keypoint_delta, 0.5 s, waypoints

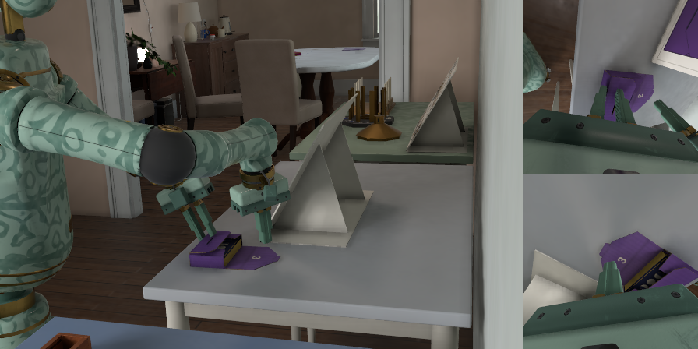R -16 481 1326, 6 99 15, -87 13 -48, 0. L -143 491 1393, 41 91 -12, 88 -42 -23, 17. Base. Camera 530, -1 26 97, 100 5 0

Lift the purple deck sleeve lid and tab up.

R513528507543495447540499471 L501502500495503501503499499 B500500500
